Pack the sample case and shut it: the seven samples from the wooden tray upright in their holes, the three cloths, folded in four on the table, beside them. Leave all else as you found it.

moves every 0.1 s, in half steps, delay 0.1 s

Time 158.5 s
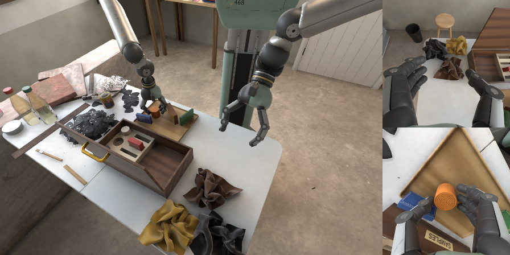C548 R448669434500600500594500535042t500468645i523528647m500528647r477529647e414551482 L530613344460571442418500557079t500549645i523452646m500453647r477452646e623522371

Rt500501500i500494500m500499500r500495500
Ri500494500r500495500
Ri500494499r500495500
Ri500494499m500499499r500495500
Ri500494500r500495500
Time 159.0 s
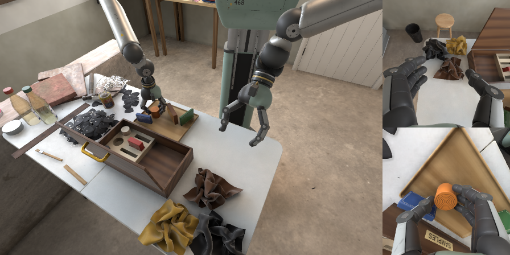C548 R448669434500600500594500535041t500469645i523519647m500528647r477522647e414551482 L530613344460571442418500557079t500549645i523452646m500453647r477452646e623522371

Ri500498500r500495500
Ri500501500r500495500
Rr500495500
Rr500495500
Rr500495500
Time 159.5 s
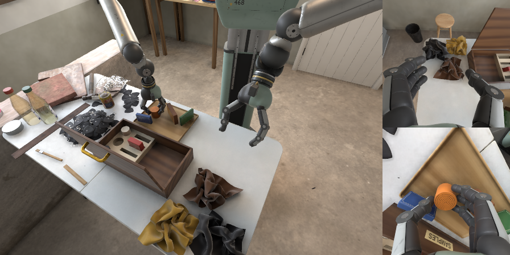C548 R448669434500600500594500534041t500469645i523519647m500528647r477515647e414551482 L530613344460571442418500557079t500549645i523452646m500453647r477452646e623522371

Rr500494500
Rr500494500
Rr500494500
Rr500493499
Rt500505499i500498499m500498500r500497498
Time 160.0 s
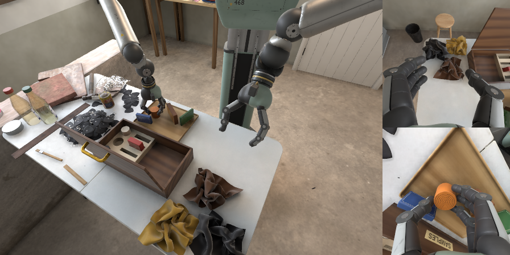C548 R448669434500600500594500535041t500469645i523519647m500528647r477510648e414551482 L530613344460571442418500557079t500549645i523452646m500453647r477452646e623522371

Rt500510497i500495498m500496499r500496497
Rt500513496i500494498m500494499r500496497
Rt500510497i500495499m500496499r500496498
Rt500507498i500496499r500497499
Rt500507499
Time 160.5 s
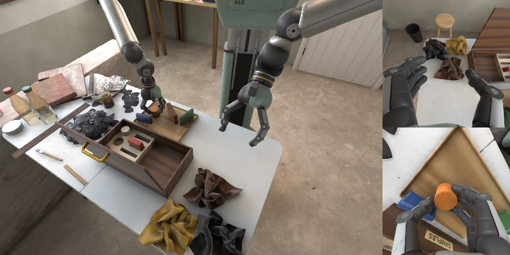C548 R448669434500600500594500534039t500471644i523519647m500527646r477509646e414551482 L530613344460571442418500557079t500549645i523452646m500453647r477452646e623522371

hold
hold
R501494502
R501488502
R502480501
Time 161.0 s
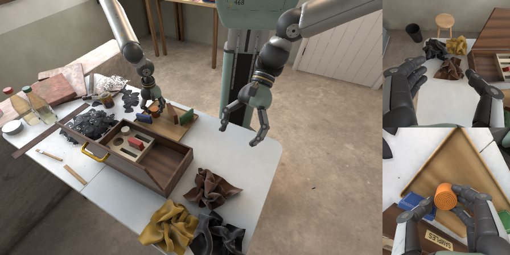C548 R448668434500600500594500535039t500470645i523519647m500527646r477509647e414550483 L530613344460571442418500557079t500549645i523452646m500453647r477452646e623522371

R502476501
R502482501
hold
hold
hold
R501474502
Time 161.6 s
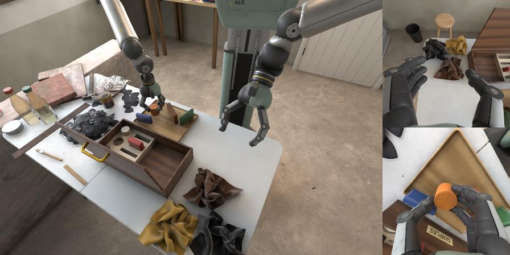C548 R448665434500600500594500534039t500470645i523519647m500527646r477509647e414550484 L530613344460571442418500557079t500549645i523452646m500453647r477452646e623522371

R502448501
R499430498500494500500
R493428489500486500500
R478444470502482501500t500509498i500494498m500495499
R463462449502482501500t500510498m500494499r500496499
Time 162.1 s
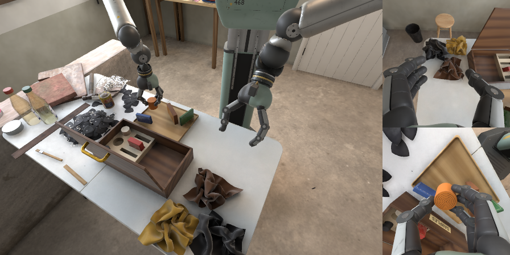C548 R447652433500600500592500539039t500470645i523519647m500527646r477509647e414546489 L530613344460571442418500557079t500549645i523452646m500453647r477452646e623522371

R454478438500482500500t500509498m500495499r500497499e496494459
R452488437500482500500t500507498i500495499m500496499
R452492439499482502500
R453496442501482502500r500498499
R453496440500482500500
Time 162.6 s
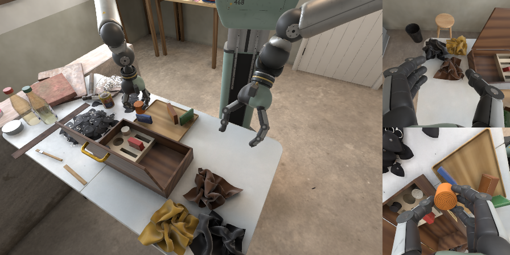C548 R435646417500600501584499554039t500470645i523518647m500527646r477509647e414545480 L530613344460571442418500557079t500549645i523452646m500453647r477452646e623522371

R452498437500482500500
R452500437499482502500
R452502437499482502500
R452504439499484502500e511496435
R453508442499484502500
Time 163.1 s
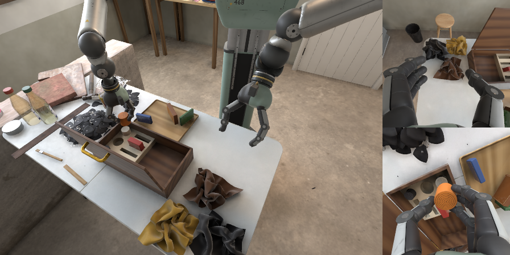C548 R422647400500600502573499568039t500470645i523518647m500527646r477509647e415546466 L530613344460571442418500557079t500549645i523452646m500453647r477452646e623522371

R463526451499482502500
R476544468500484500500
R488544486500490500500t500509498i500494498m500495499r500497499
R497534497t500508498i500495498r500498499
R501526502t500507499
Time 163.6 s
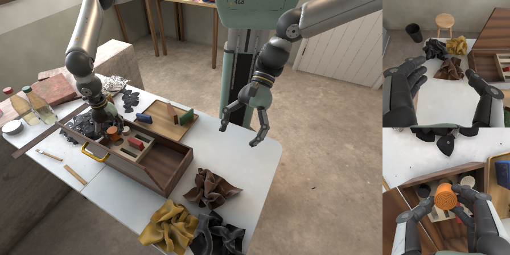C548 R413655388500600502563498578039t500470645i523518647m500527646r477509647e419548452 L530613344460571442418500557079t500549645i523452646m500453647r477452646e623522371

R503520503
R503510503499500502500
hold
hold
hold
